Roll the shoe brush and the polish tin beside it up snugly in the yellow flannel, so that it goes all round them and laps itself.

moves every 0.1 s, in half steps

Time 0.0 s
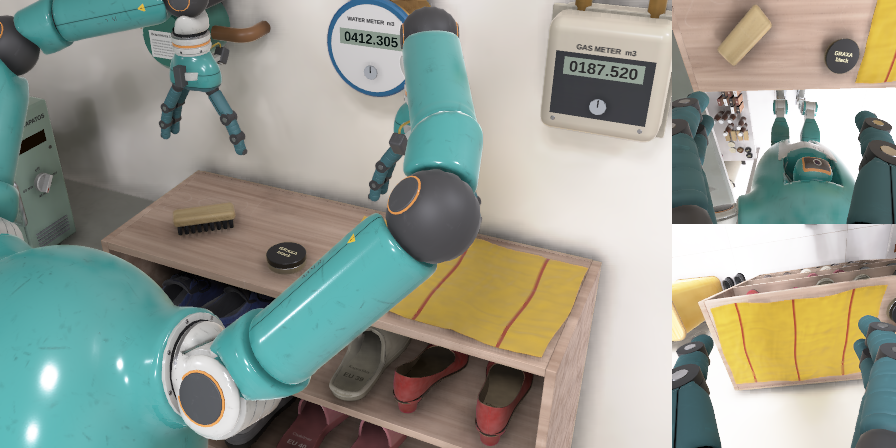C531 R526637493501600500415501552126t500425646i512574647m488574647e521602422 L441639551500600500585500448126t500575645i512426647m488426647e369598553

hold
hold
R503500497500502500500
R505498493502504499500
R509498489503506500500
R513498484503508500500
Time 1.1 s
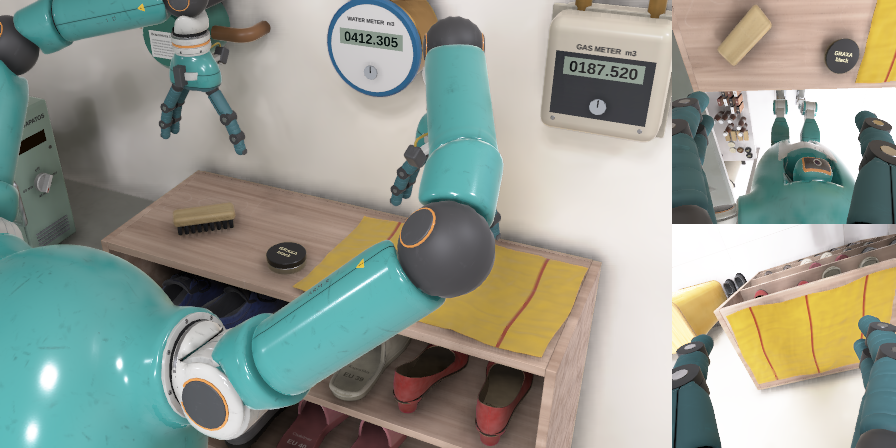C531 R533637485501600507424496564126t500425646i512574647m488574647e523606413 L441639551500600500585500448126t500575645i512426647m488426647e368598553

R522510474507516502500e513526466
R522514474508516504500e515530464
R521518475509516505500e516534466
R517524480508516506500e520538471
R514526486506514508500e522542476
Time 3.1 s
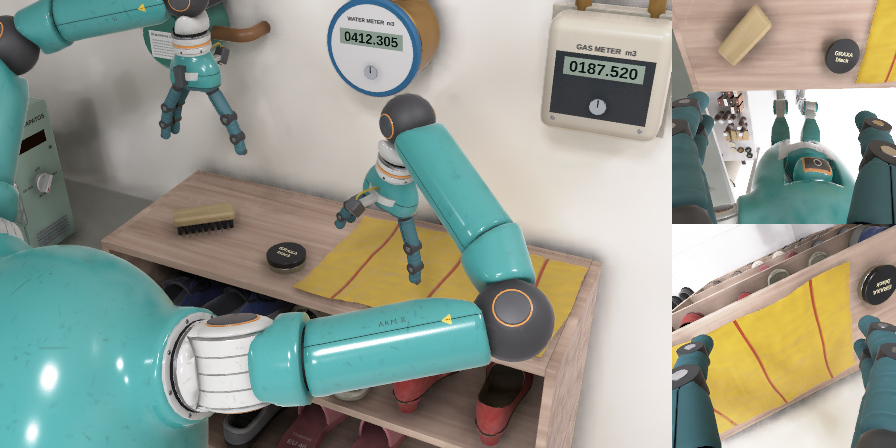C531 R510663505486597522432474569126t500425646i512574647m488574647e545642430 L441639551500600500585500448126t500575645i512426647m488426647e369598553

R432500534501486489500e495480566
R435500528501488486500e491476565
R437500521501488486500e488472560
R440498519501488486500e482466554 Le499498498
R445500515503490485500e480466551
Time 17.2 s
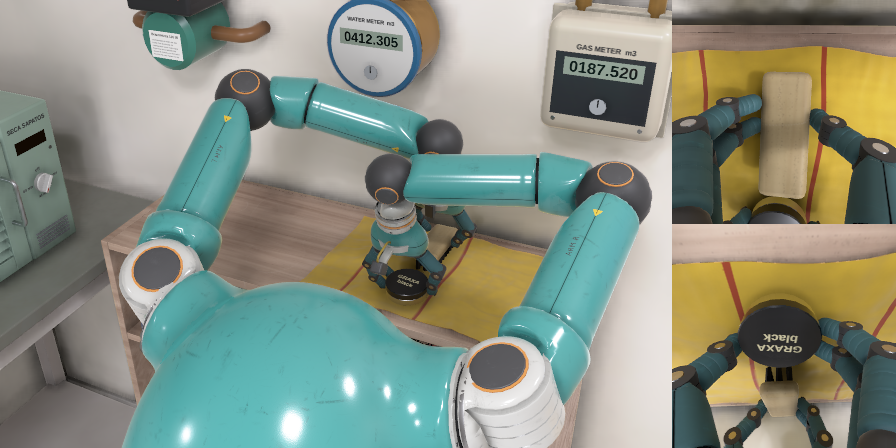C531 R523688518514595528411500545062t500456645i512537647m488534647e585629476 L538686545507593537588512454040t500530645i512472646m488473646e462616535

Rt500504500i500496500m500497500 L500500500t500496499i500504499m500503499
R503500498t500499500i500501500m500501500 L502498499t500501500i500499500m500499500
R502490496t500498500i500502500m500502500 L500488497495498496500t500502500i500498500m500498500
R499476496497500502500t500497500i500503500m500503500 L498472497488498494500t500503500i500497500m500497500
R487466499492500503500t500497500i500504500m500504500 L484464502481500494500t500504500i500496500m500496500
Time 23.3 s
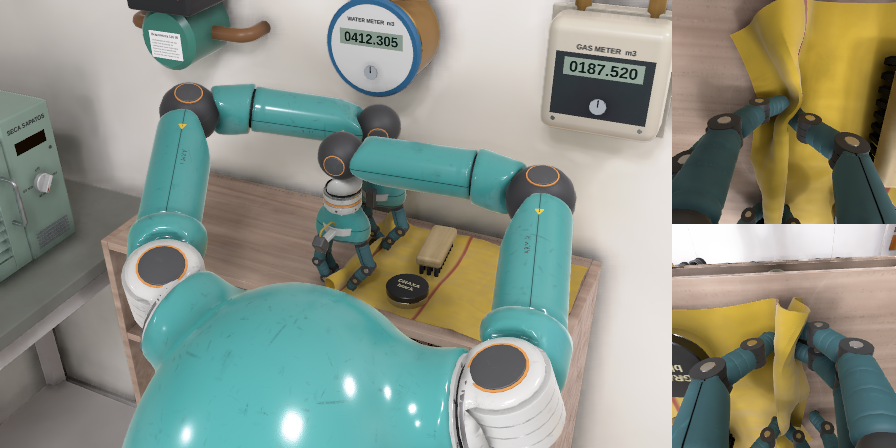C531 R498691523500600504411498545006t500487645i512510647m488510646e565636487 L513692551502599511589503454015t500509647i512496648m488458647e438624542

R498500501t500504500i500495500m500496500 L495502504t500493499
R500496500502500499500t500504500i500495500m500496500 L497500502503500500500t500496498
R502490499t500504500i500495500m500496500 L498492501t500491496i500509496m500506500
R503482498504500499500t500504500i500494499m500495500 L502484499503500498500t500485492i500514493m500511499
R505478496506500498500t500505500i500494499m500495500 L506478498505500496500t500482490i500517491m500514498
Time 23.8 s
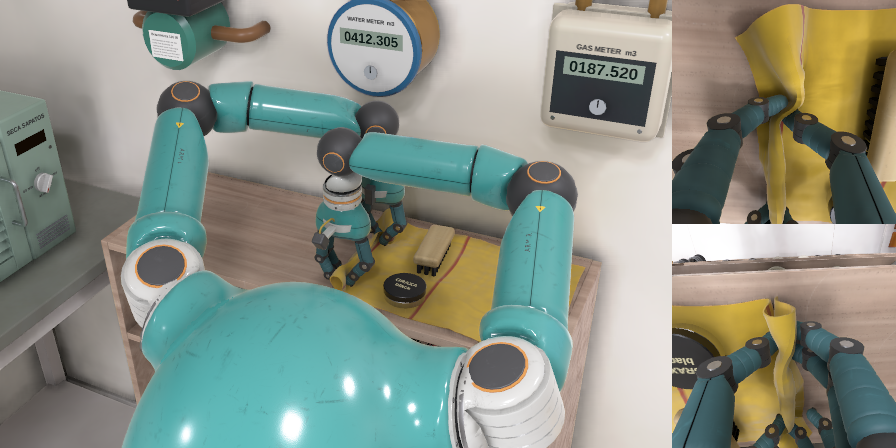C531 R499688523501600507411498545000t500490646i512505648m488506647e565634487 L513690552503599513589504455008t500506646i512495648m488465646e437623541

R506476495506500498500t500506499m500494499 L508476497506500498500t500485493i500515493m500508499
Rt500506498i500495498m500496498 L505484496t500490496i500512495m500500501
R502496499t500512494i500489495m500490495 Lt500491497i500511496m500496501
Rt500518491i500484492m500486493 Lm500497500
Rt500519490i500483492m500485493
Lt500491496
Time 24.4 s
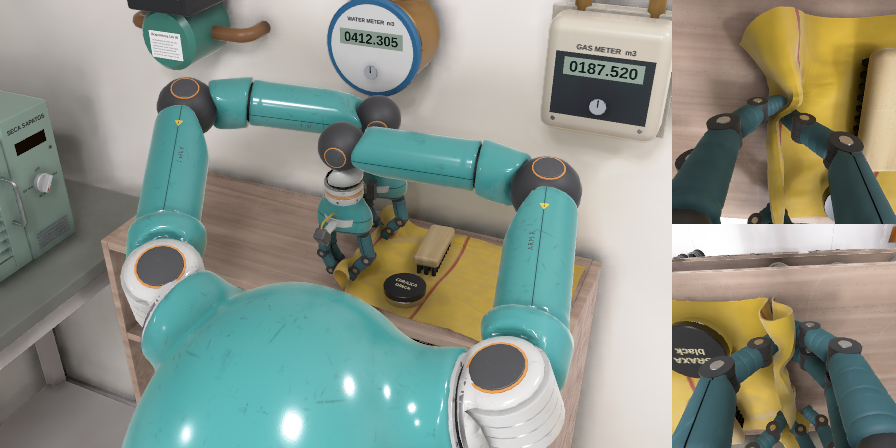C531 R500685523502600509411497545000t500491646i512504648m488504647e566632486 L514687551503599515589504455007t500504646i512494649m488467646e438621541

Ri500484492
R502498499 L503498500
R506488495504500499500 L508486497504500499500
R516474491512502499500 L517472490508500501500
R531462482520502503500e546466471 L533458481512502503500e541470485
R548458475524502505500 L552454472515502507500e563464478
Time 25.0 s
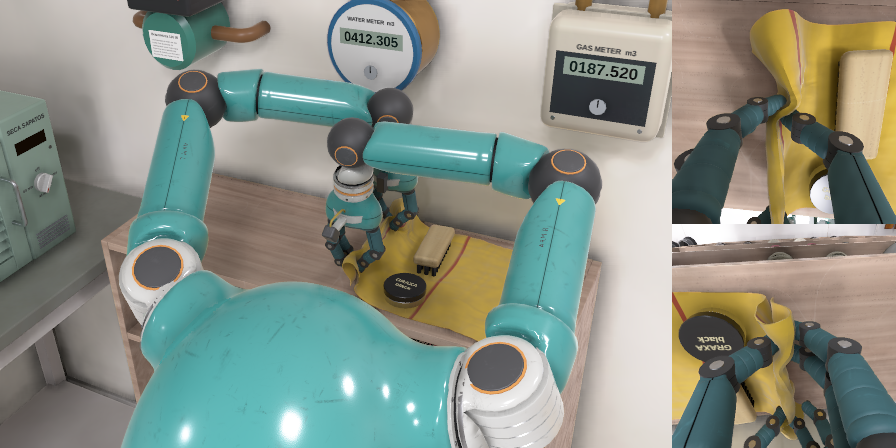C531 R505679520501598520411492545000t500491646i512504648m488504647e571628483 L519680548502597522589509454007t500504646i512494649m488467646e442617539

R567476466518502511500 L570468464512500513500e594472473
R574500463513500518500 L579492459510500517500e616488469
R570524466509500518500 L577512463509500516500e608500468
R554532473505500514500 L565522467507500512500e594508469
R537526480502500506500 L547520476
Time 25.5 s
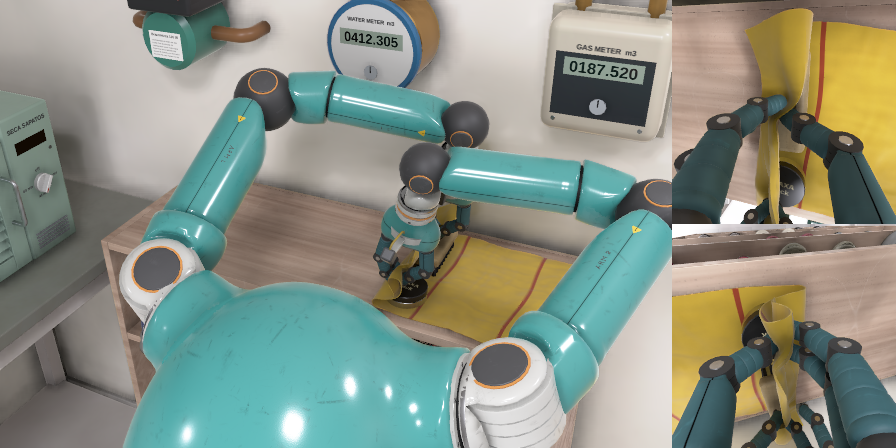C531 R521682512488595530414475544000t500492646i512504648m488504647e596632468 L538680539489595530586524456007t500504646i512494649m488467646e469615531

R525514487 L530512483501500502500
R512506493 L512506493
L504502499
hold
hold
hold
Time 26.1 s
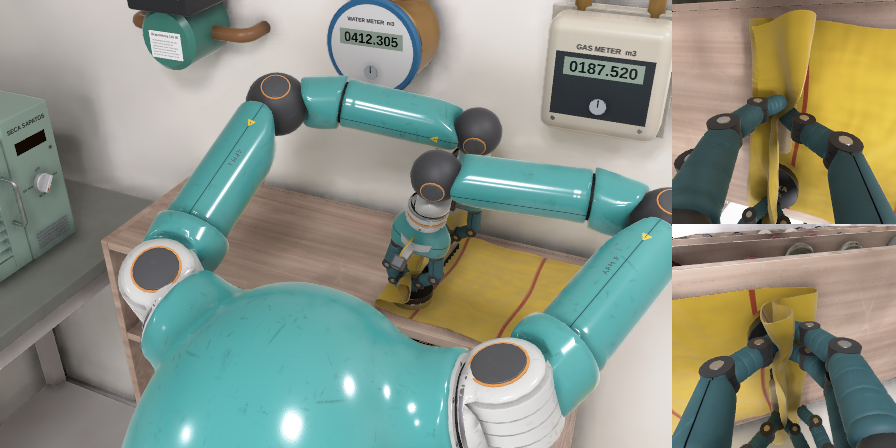C531 R524683510488595530414476544000t500492646i512504648m488504647e599633465 L541681537489595530586524456007t500504646i512494649m488467646e474616529

R502500499498500497500t500513493i500490495m500492496 L502500499498500494500t500496497i500506496
R505500496496500491500t500493499i500510499m500512500 L504500499495500489500t500514500i500488499m500496500
R509500496493500483500t500473500i500524500m500525501 L508500497491500484500t500532501i500473499m500493501
R514500495489500478500t500468500i500530500m500531501 L512500493490500480500t500531501i500468499m500493501
R520500490493500483500t500474500i500529500m500528500 L520500490493500483500t500524499i500475499
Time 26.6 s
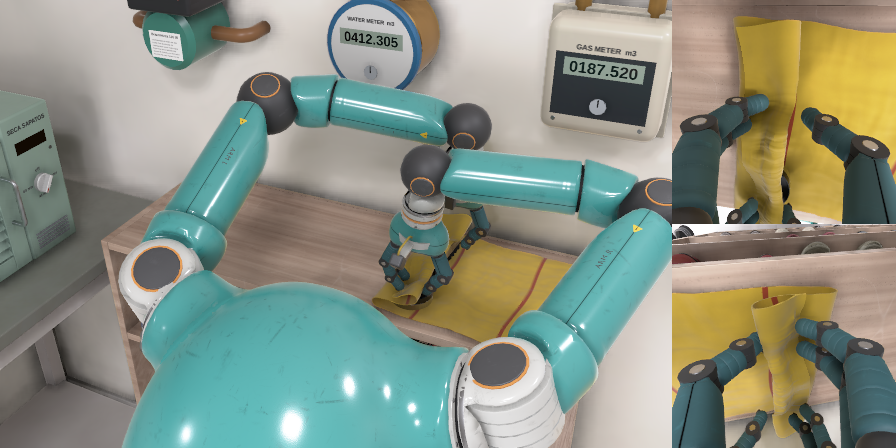C531 R526683509499597524412488545036t500470646i512523648m488524648e596630467 L543681536500597525588512455046t500530647i512473648m488461647e469617532

R529500486496500491500t500488499i500518499m500517499 L531500485495500489500m500498500
R548500477496500491500i500509499 L547502476493500490500t500506499
R560502471493500490500 L558506470492500489500
R568504468488500494500 L567514466489500495500
R576508464483500500500 L574522463488500504500
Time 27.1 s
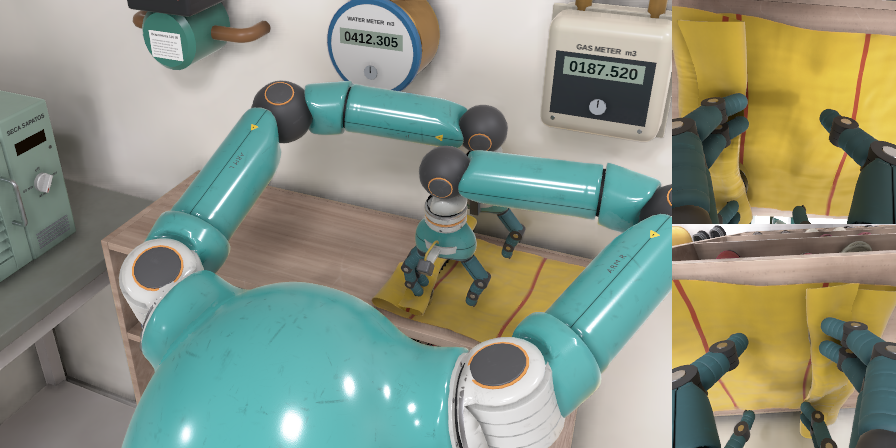C531 R540683502507598518411498545065t500458645i512541647m488541647e602630460 L556683530508598518589501455065t500542645i512459647m488459647e478620529

R580512464480500507500e554512431 L579526462488500507500
R582514462480500510500 L574526463489500505500
R573514464486500508500 L567522466494500505500
R562514469 L559518469
R549512476498500501500 L547512476
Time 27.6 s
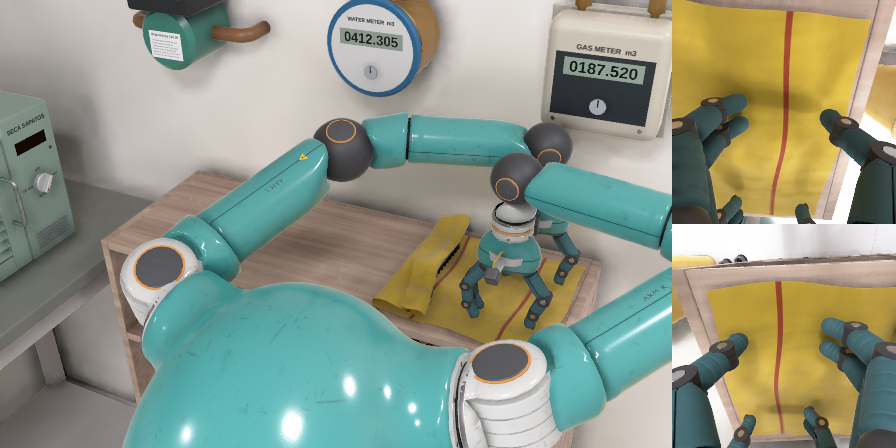C531 R560687492501600504411499546065t500458645i512541647m488541647e615634440 L576689520503599510589502455065t500542645i512459647m488459647e499630515

R534508482 L531508485
R517504493 L517504493
R504502499
hold
hold
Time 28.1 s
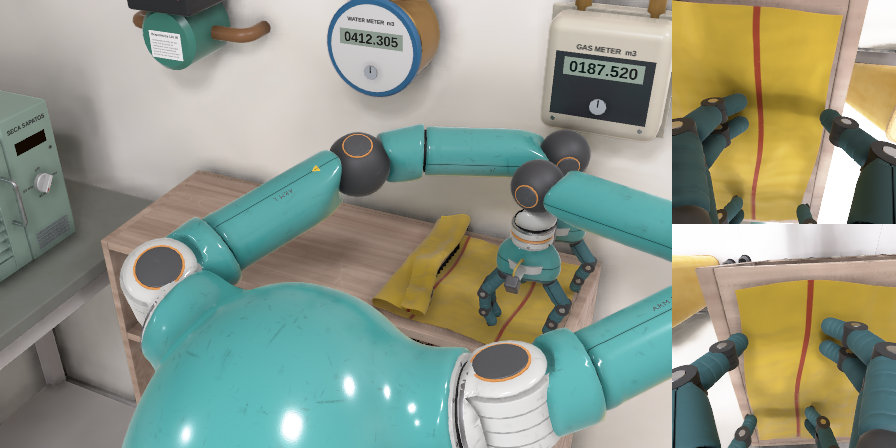C531 R565688490500600504411499545065t500458645i512541647m488541647e617635435 L580690517503599510589502455065t500542645i512459647m488459647e503632510

R500502500
R500506500 L500508500
R497512500 L500514503
R498514501 L500516503
R498512501 L498514501
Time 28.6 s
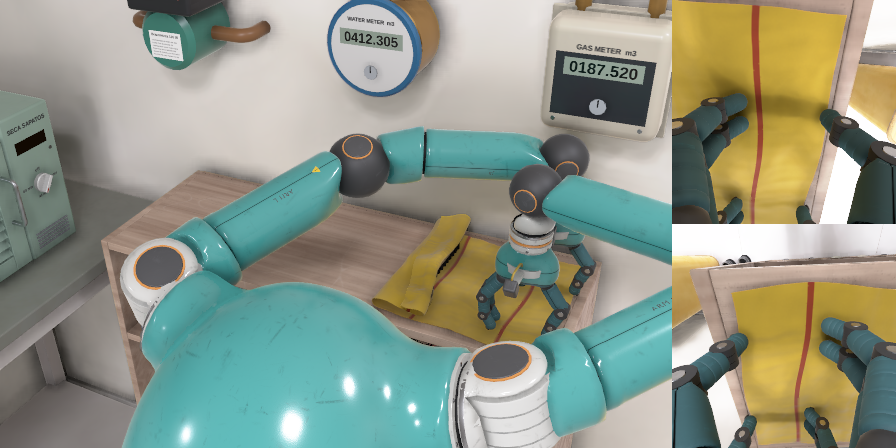C531 R564690490500600504411499545066t500458645i512541647m488541647e617636436 L580692518503599510589502455065t500542645i512459647m488459647e503633511

R500510500 L500510500
R500508500 L500510500
hold
L500508500
Lm500499501
hold
L500506500
hold
Lm500498501
Rt500500501
Rt500504501i500496501m500496500 Lt500496500i500504500m500503501
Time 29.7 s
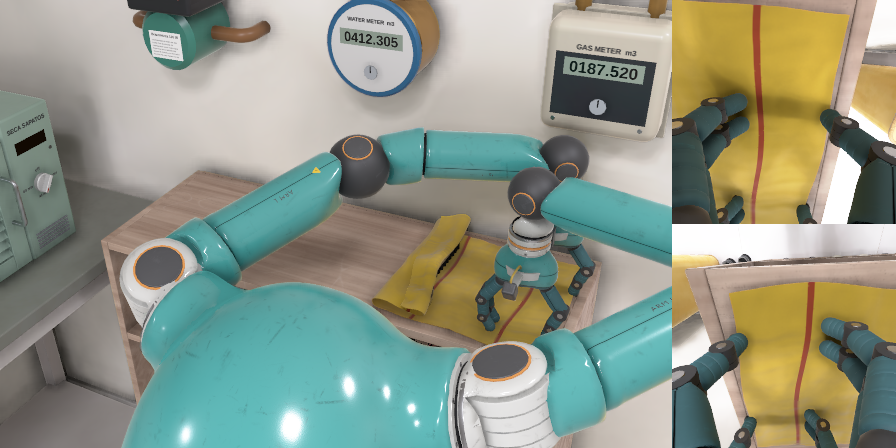C531 R564691490501600504411499545066t500458645i512541646m488541647e617637436 L580692518503599511589502455065t500542645i512459647m488460646e503634511

R498506501t500505500i500495500m500495500 L498506501497500500500t500495500i500505499m500505500
R494506502m500495500 L494506502t500495500i500505500
R494506502t500505500i500495500m500495500 L494506502t500495500i500505500m500505500
R494506502t500505500i500495500m500495500 L494506502t500495500i500505500m500505500
R494506502t500505500i500495500m500495500 L495506504t500495500i500505500m500505501
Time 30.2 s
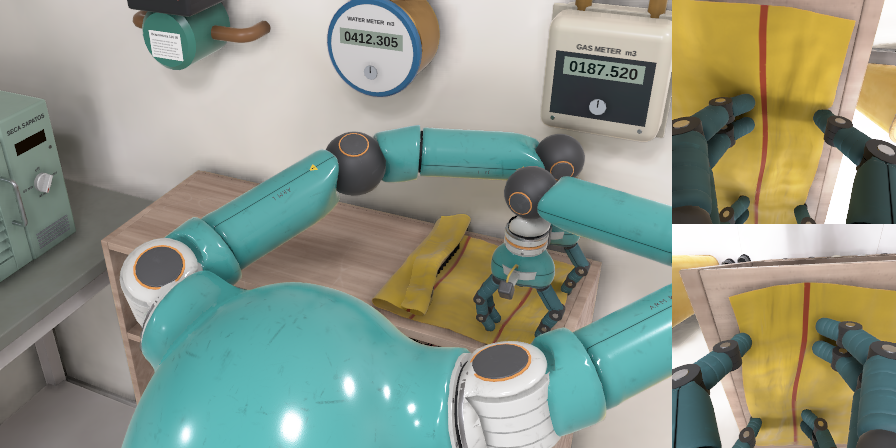C531 R563691491501600504411499546055t500462645i512535646m488533647e617637437 L578693519503599510589502455052t500535645i512467647m488466646e502633513

R495506504t500505500i500495500m500495500 L495506504t500495500i500505500
R495506504t500505500i500495500m500495500 L495506504t500495500i500505500m500504501
R495506504t500505500i500495500m500494500 L497506502t500495500i500505500m500505500
R494506502t500505500i500495500m500494500 L497506502t500495500i500505500m500504500
R494506502t500505500i500495500m500494500 L495508504t500495500i500505500m500504500
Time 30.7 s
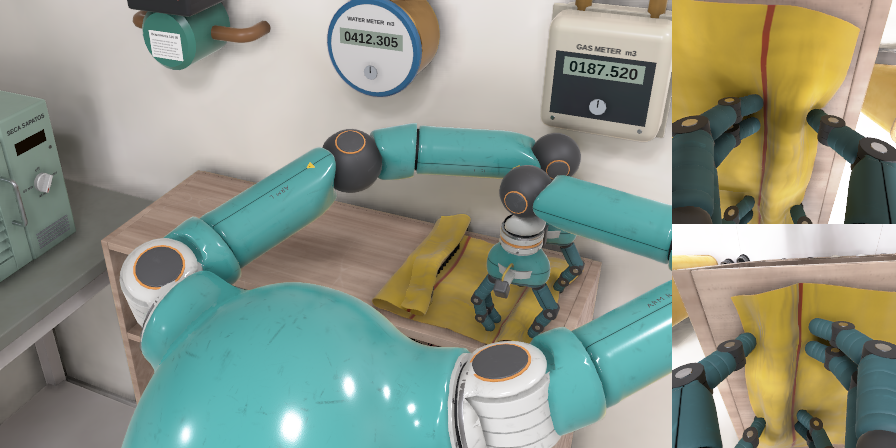C531 R562691491501600504411499545044t500466645i512529646m488526647e616637439 L577692519503599510589502455039t500529646i512474647m488471646e501633514

R495506504t500505500i500495500m500494499 L494506502t500495500i500505500m500504500
R495506504500500503500t500505500i500496500m500494499 L494506502501500502500t500495500i500505500m500504501
R494506502t500505500i500496500m500494500 L495506504t500495500i500505500m500504501
R494506502t500505500i500496500m500495500 L495508504t500495500i500505500m500504501
R492506503t500505500i500496500m500495500 L494508505500500503500t500495500i500505500m500505500
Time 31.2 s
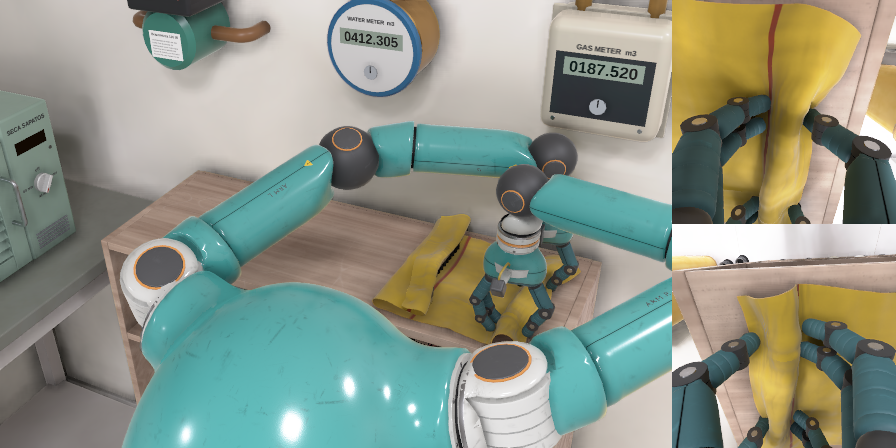C531 R560691492501600504411499545034t500470646i512523646m488519647e616637440 L576692520502599510589502455027t500523646i512481647m488477647e500632515

R494506505t500505500i500496500m500495500 L494508505t500495500i500505500m500505500
R494506505t500505500i500496500m500495500 L495508504t500495500i500505500m500505500
R494506505t500505500i500496500m500495500 L494508505501500502500t500494500i500505500m500505500
R494506505t500505500i500496500m500495500 L492508506t500494500i500505500m500505500
R494506505t500505500i500496500m500495500 L492508506t500494500i500505500m500505500
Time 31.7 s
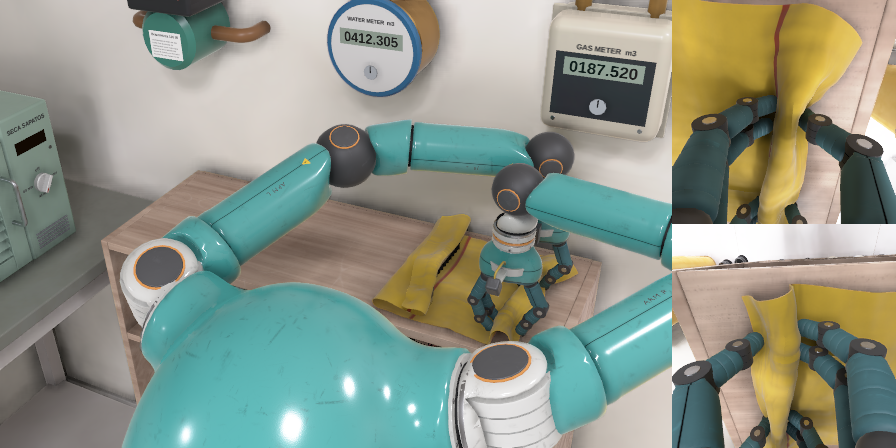C531 R559691493501600504411499545024t500474646i512518646m488511647e615637442 L574692520502599510589503455014t500517646i512488647m488484647e499632516

R492506503t500505500i500496500m500495500 L492508506t500494500i500505500m500505500
R492506503t500505500i500496500m500495500 L494508505t500494500i500506500m500505500
Rt500506500i500496500m500495500 L494508505t500494500i500506500m500505500
R495506504i500496500m500495500 L494508505t500494500i500506500m500505500
Rt500506500i500496501m500494500 Lt500494500i500506500m500505500
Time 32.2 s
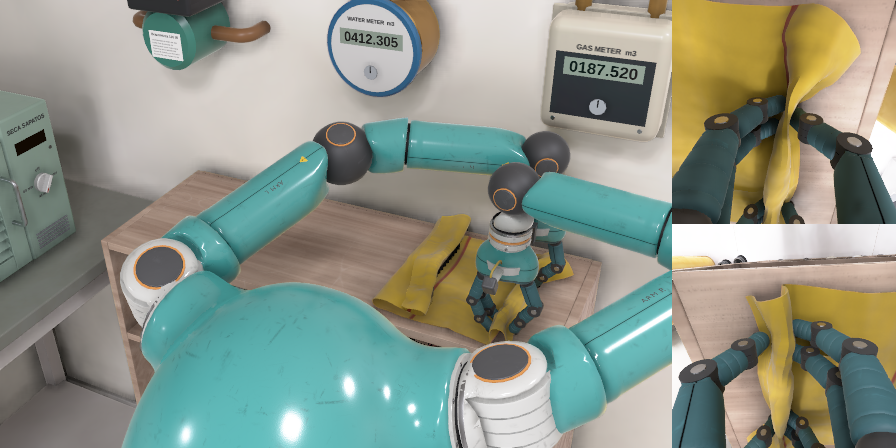C531 R558691493501600504411499545013t500478646i512512646m488504647e614637443 L573692521502599510589503455000t500510646i512495648m488490647e497631518

R497504502t500506500i500496501 L498506504t500494499m500505500
R498500501501500502500t500506500i500495500 L498502504t500493499m500506500
R498496501503500500500t500506500i500494500 L497498502503500500500t500497498i500504498m500507499
R498490501504500499500t500506500i500494500 L498492501504500499500t500497499m500507499
R496484501504500499500t500506500i500494500 L498484501503500498500t500494497i500507497m500504498
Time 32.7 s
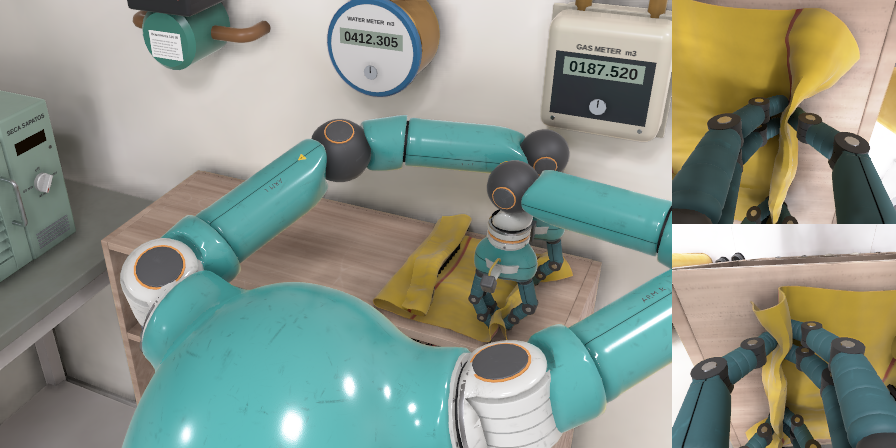C531 R557689494501600506411498545000t500487646i512505647m488501647e614636443 L573691521502599512589504455000t500510647i512496648m488494648e497630518

R494478502504500499500t500506499i500494499 L494478502503500498500t500487495i500511495m500507496
R494476502505500496500t500507499 L492478503506500498500t500481491i500515493m500512494
R497484502503500498500t500507499m500498499 L495484504t500480490i500517492m500513494
R498496501t500508497i500494497m500493497
Rt500514493i500488494m500488494 Lm500512494
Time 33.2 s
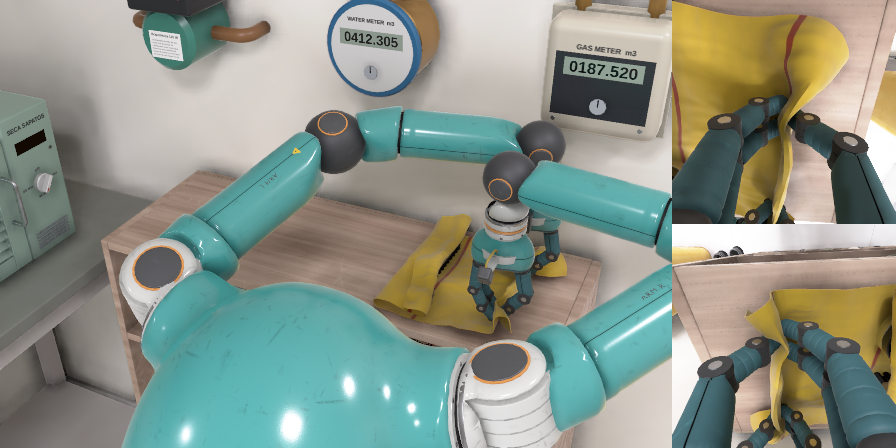C531 R556685494502600509411498545000t500490647i512503647m488503648e613634444 L571687522503599515589504455000t500508646i512496648m488496647e495627518

Rt500519490i500484492m500484492
hold
hold
R491486502503500498500 L492486503502500496500
R480470507506500495500 L480468510502500493500
R465452513510500490500 L463448517504500492500
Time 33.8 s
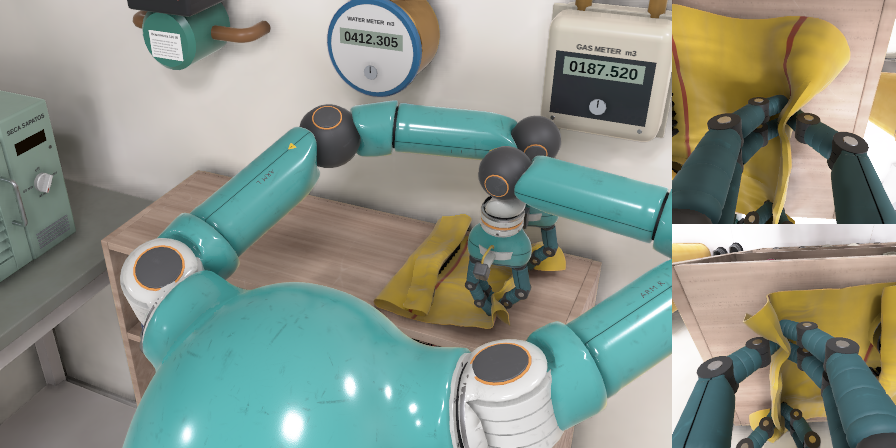C531 R554682495504599511411498545000t500490646i512502647m488502647e612632445 L570684523506599516589502455000t500508646i512496648m488496646e492624521

R451440521513500488500e460454544 L449436525505500489500
R434444531509500488500e440450564 L432440535502500489500
R421456538502500489500e422456580 L419452542499500488500
R413470544496500488500 L410464546496500488500
R410482546496500488500 L407474549495500489500
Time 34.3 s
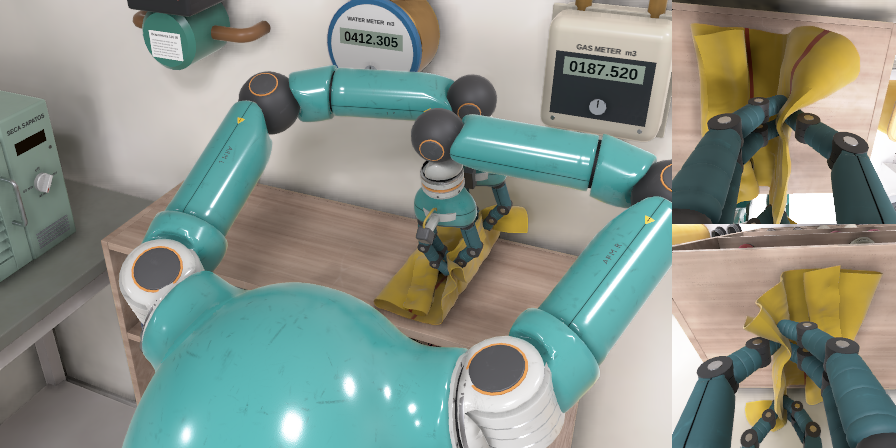C531 R536669504515598516411506545000t500490646i512502647m488502647e594621464 L551670532516597517589493454000t500508646i512496648m488496646e468616532

R410504543493500488500 L407500549495500489500e385504540
R412524542493500488500 L410524546493500488500e384518535
R420542539493500488500 L418544543492500486500e388532530
R429554535493500488500 L428560540492500489500e403542524
R446556527497500492500 L446562532494500492500e426534514
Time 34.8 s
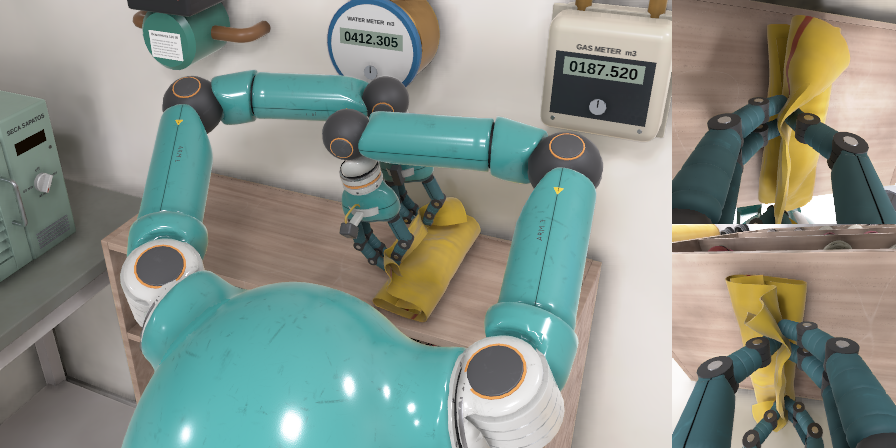C531 R514676515527596510413520545000t500490646i512502647m488502647e567621481 L529677543527596510587480455000t500508646i512496648m488496646e438622541

R465556516499500496500 L463558520e457528509
R479550508 L478548514500500497500
R485540506 L485540511
R491522504 L492522506
L497510502
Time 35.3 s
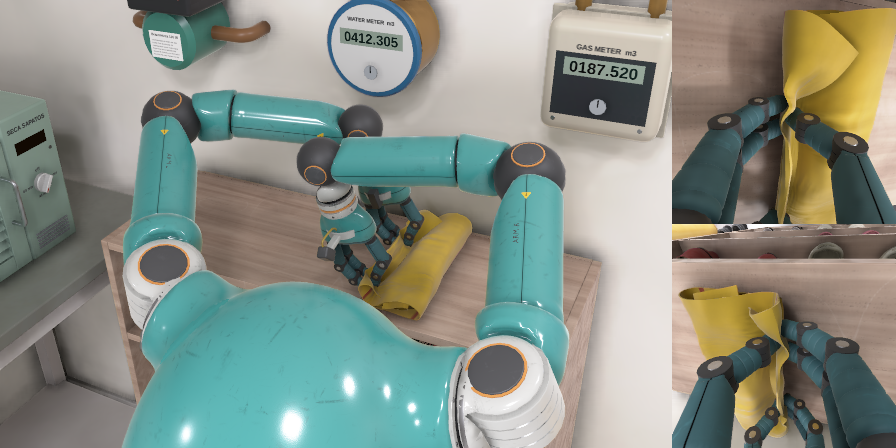C531 R508687519529595509413522545000t500490646i512502647m488502647e560627486 L522688546530595509586477455000t500508646i512496648m488496646e430627543

R500502497
R500502497
hold
R497502500501500504500t500511494i500493496m500493496 L498500504501498504500t500487493i500510494m500505497
R494502502503500510500t500486501i500520503m500520502 L495502506504498509500t500510500i500487500m500484502
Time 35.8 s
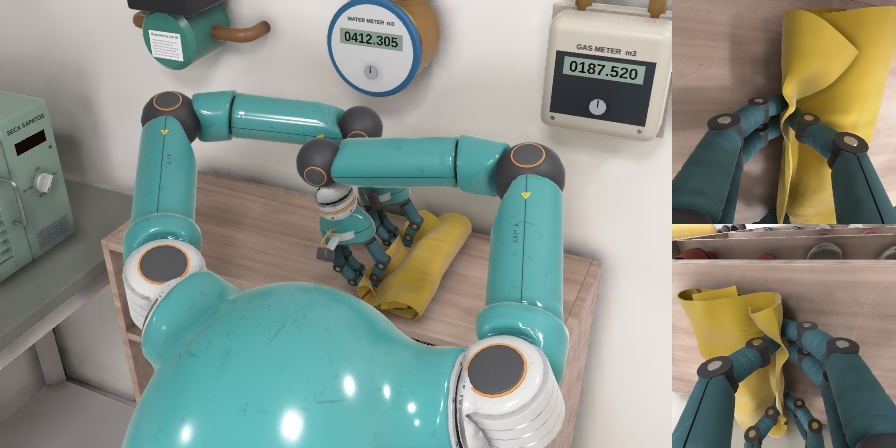C531 R508687519528595510413521545000t500490646i512502647m488503647e560627486 L522689546529595509587478455000t500508646i512496648m488496646e431627543

R491504504506500515500t500462502i500543503m500542502 L492502509508500514500t500532501i500463500m500464502
R485504506509500518500t500454501i500548501m500547501 L487502509510500517500t500538500i500458499m500459500
R480506510509500518500t500465498m500534498 L478506511509500518500t500531498
R473508515506500518500t500481497i500522496m500522496 L471510514505500516500m500485498
R463510520503500515500t500491497 L461510518503500515500t500506499i500494499
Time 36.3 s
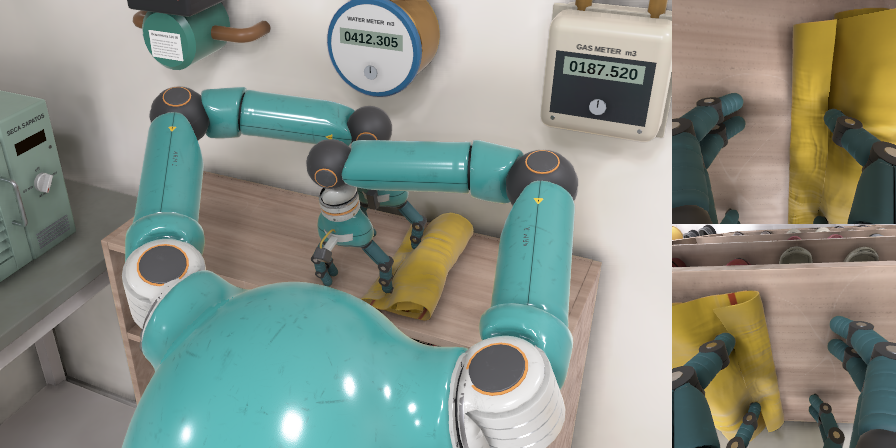C531 R502688521513598516411505545091t500444646i512552648m488552648e564630486 L517690549514598516589494454076t500548645i512454647m488455647e434625542

R452508525504500512500t500497499 L452508525504500512500
R446504527503500510500e459506512 L446504527504500509500
R444500529503500508500e455502510 L443502527503500508500m500499500
R446492527504500505500e452498508 L446492527504500505500
R449482525505500504500 L450482527504500505500
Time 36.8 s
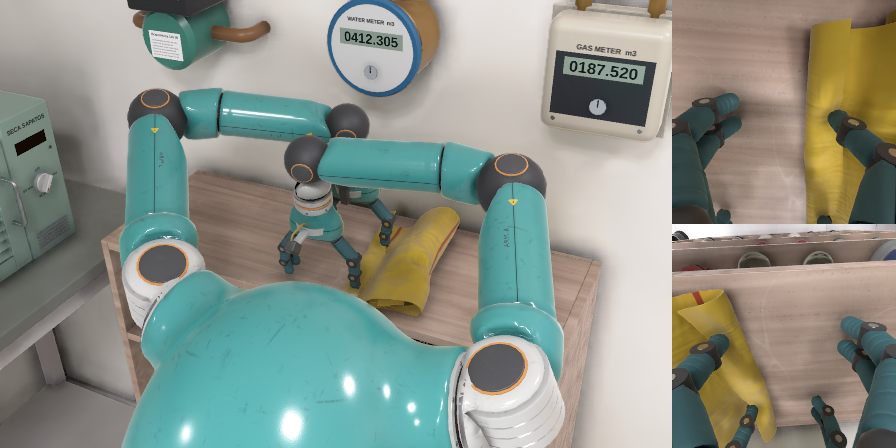C531 R488689529505598519411496545100t500440645i512558647m488558646e553632489 L502690557507598519589503454080t500549645i512452646m488452647e424625541

R477462512507500500500 L475462513506500501500
R515442497510500493500 L514438495510500493500e496472488
R554448483508500491500 L552444477508500491500e531472495
R582476472 L581472468504500495500e567480503
R596498472499500498500 L592494467500500497500e584488506
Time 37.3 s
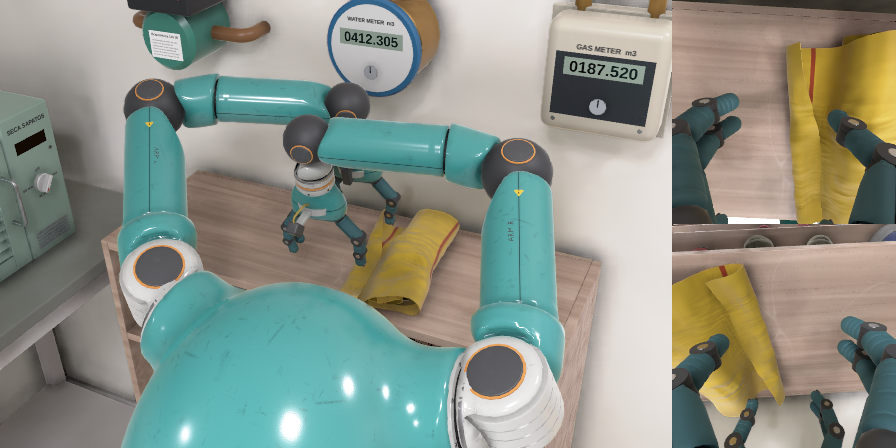C531 R494678527509596525411497545101t500440645i512558647m488558646e558625486 L509679555510596525589502455080t500549645i512452646m488452647e428620540

R600502471498500497500 L597496466500500497500e591492503
R595502470 L594496466499500496500e588494498
R588502471498500497500 L588498468
R572502477 L572498472500500497500
R553502484 L550498481
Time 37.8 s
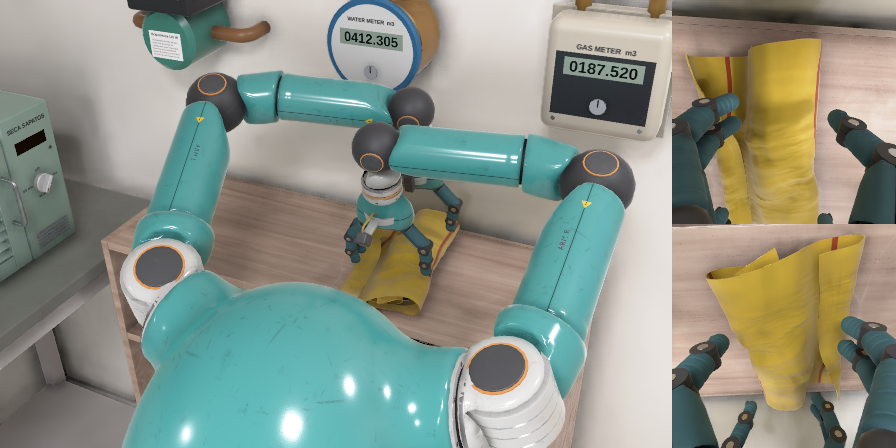C531 R519679519511596524411499545101t500440645i512558647m488558646e581626477 L533678546512596525589500455080t500549645i512452646m488452647e451619539

R530500490 L530500490500500497500
R510500497 L510500497
hold
hold
hold
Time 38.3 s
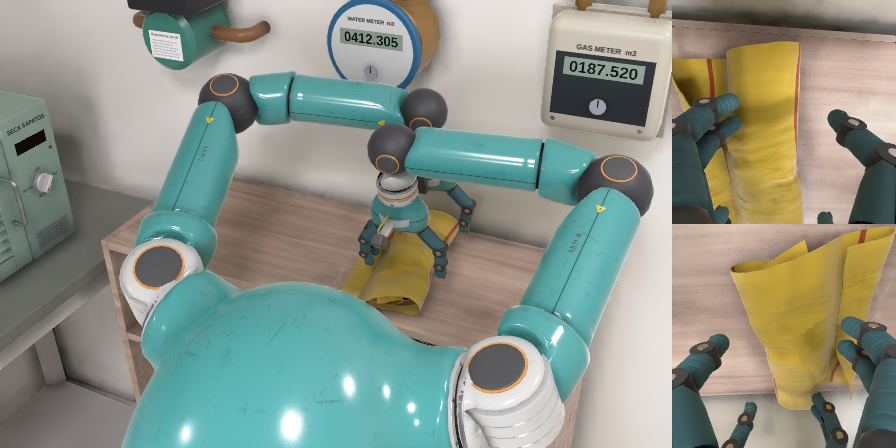C531 R523679518511597523411499545101t500440645i512558647m488558646e585626475 L537678545513596525589499455080t500549645i512452646m488452647e454619538

R496504501 L492504503
R491508504 L485508506
R489510505 L481510511
R489508505 L483510510
L491506504
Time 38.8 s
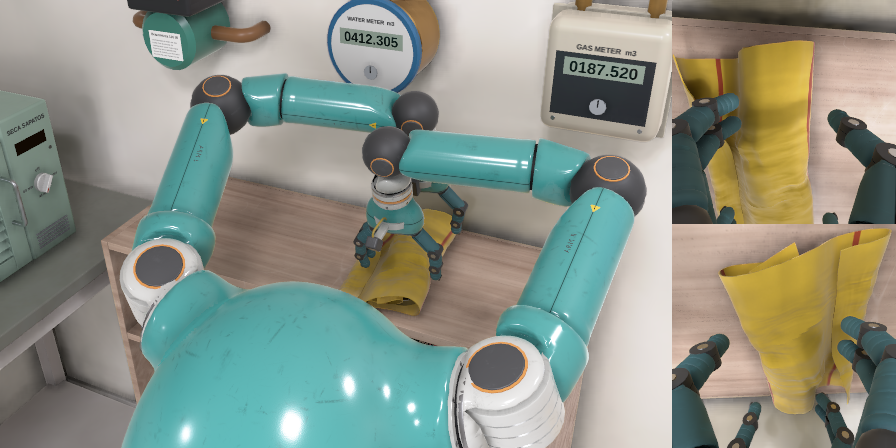C531 R521681519511597523411500545101t500440645i512558647m488558646e583627476 L533680547513596525589499455080t500549645i512452646m488452647e451620539

hold
hold
hold
hold
R500508500t500507500i500495500m500494500 L498506501t500495500i500505500m500505500
R500516500e498500501 L498512501
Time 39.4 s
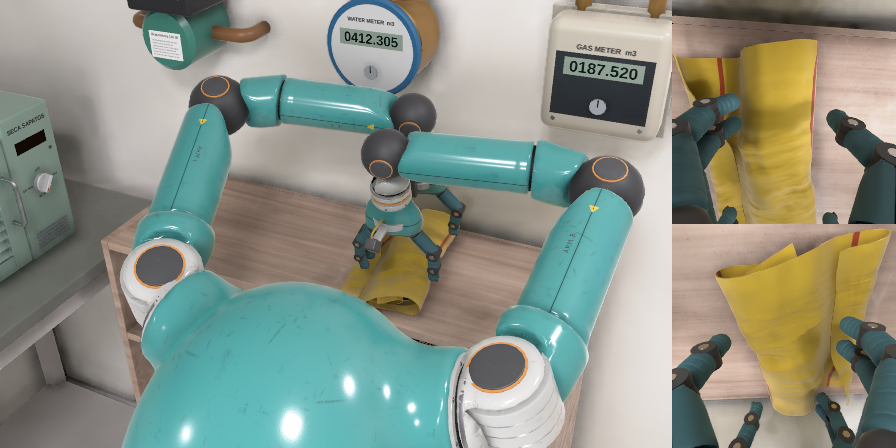C531 R521682519511597523411500545094t500444645i512556647m488555646e583628476 L533681547513596525589499455075t500547645i512454646m488454647e451620539

R500526500t500505500i500495500m500494500 L500520503i500505500m500505500
R500528500i500495500m500494500 L500524500t500497500i500505500m500505500
R500528500i500495500m500494500 L500524500t500496500i500505500m500505500
R499522498t500502500i500495500m500494500 L500520500t500495500i500505500m500505500
R500514500t500503500i500495500m500494500 L500514500t500495500i500505500m500505500
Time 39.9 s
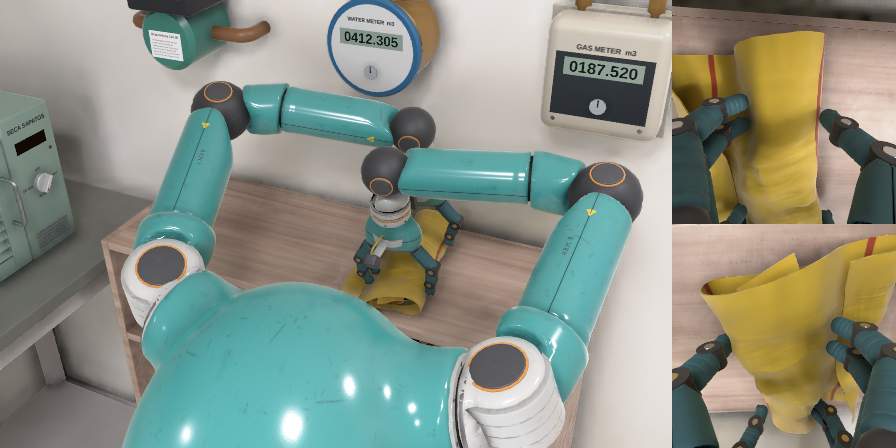C531 R521688519511597524411500545083t500448645i512549647m488546646e583630477 L533687547513596525589499455062t500541645i512462646m488461647e451623541

R500508500t500504500i500495500m500494500 Lt500495500i500505500m500505500
Rt500504500i500495500m500495500 L500502500t500495500i500505500m500505500
Rt500504500i500495500m500495500 Lt500495500i500505500m500505500
Rt500504500i500495500m500495500 Lt500495500i500505500m500505500
Rt500504500i500495500m500495500 Lt500495500i500505500m500505500
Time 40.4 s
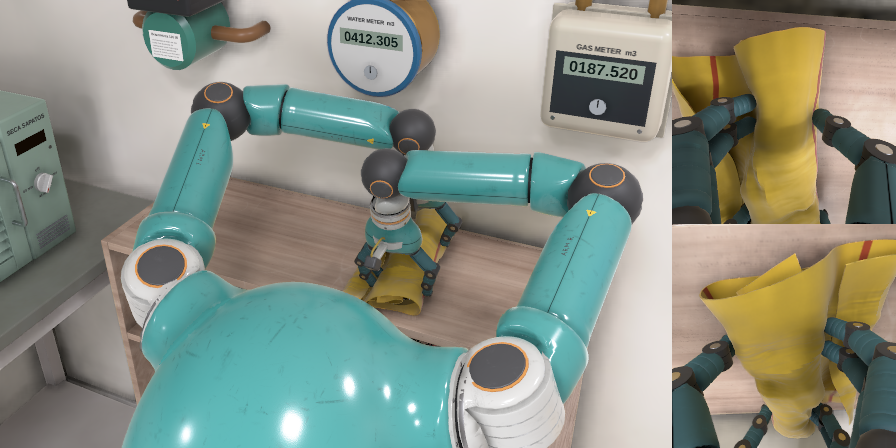C531 R521689519511597524411500545072t500452645i512542646m488540646e583631478 L533687547513596525589499455048t500533645i512469647m488468647e451623541

Rt500505500i500495500m500495500 Lt500495500i500505500m500505500
Rt500500501i500495500m500495500 Lt500495500i500505500m500505500
Ri500495500m500495500 Lt500495500i500505500m500505500
Ri500495500m500495500 Lt500495500i500505500m500505500
Rt500501499i500495500m500495500 Lt500498500i500506500m500506500
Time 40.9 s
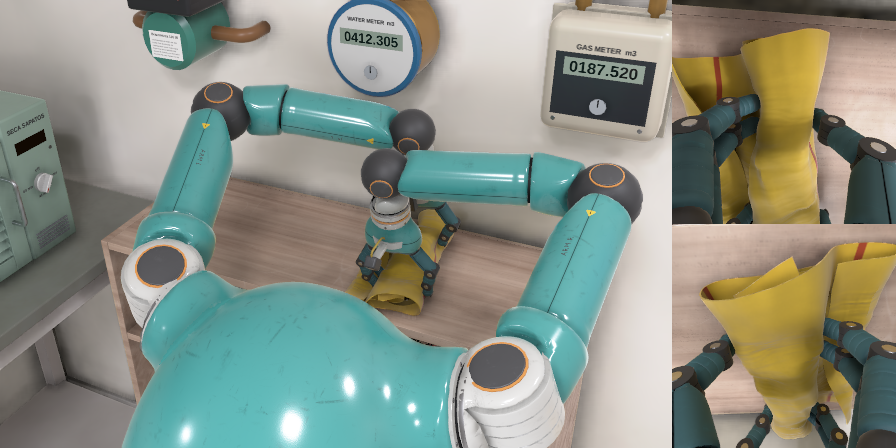C531 R521689519511597524411500545069t500451646i512536647m488536647e583631478 L533687547513596525589499455041t500530646i512472647m488471647e451623541

Rt500501499i500495500m500495500 Lt500499499m500506499
Ri500495500m500495500 Li500507499m500507499
Ri500495500m500495500 Lt500498499i500507499m500507499
Ri500495500m500495500 Lt500499499i500507499
Ri500494500m500495500 Lt500499500i500507499m500507499
